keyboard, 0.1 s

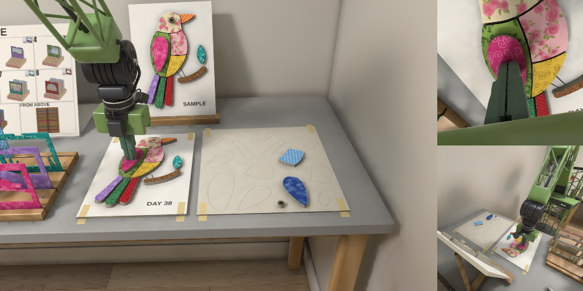R -226 491 680, 0 100 0, 99 0 -16, 0. Camera 503, -2 56 83, 100 4 0

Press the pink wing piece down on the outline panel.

> d5 r5 s2
